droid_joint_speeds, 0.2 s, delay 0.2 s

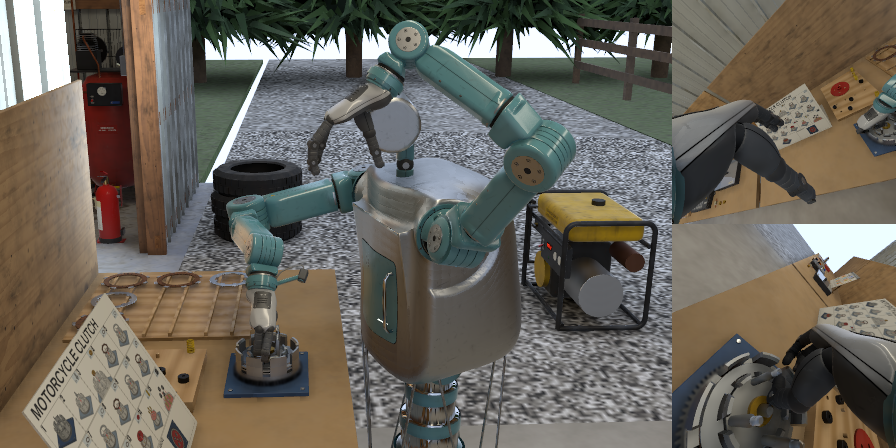R joints 88 10 -88 100 63 -57 22, 431 114 64, 5 -1 -100, 32 95 1, 10, tips 17 28 107, 19 63 108, 7 43 70. L joints 22 130 42 101 -52 93 -145, 325 306 496, 0 0 -100, -100 0 0, 96, tips 15 12 123, 21 -106 124, 4 -106 125. Torso joints 274. Base. Camera 777 1563 776, -31 -91 -28, -95 33 0

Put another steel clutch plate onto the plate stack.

[0.27, 0.00, 0.06, 0.05, 0.25, -0.08, 0.05, 0.88, 0.000, 0.000, 0.000, 0.000, 0.000, 0.000, 0.000, 0.000, 0.000, 0.00, 0.01, 0.00, -0.02, 0.00, 0.01, -0.01, 0.00, 0.000, 0.000, 0.000, 0.000, 0.000, 0.000, 0.000, 0.000, 0.000, -0.004, 0.000, 0.000, 0.00]
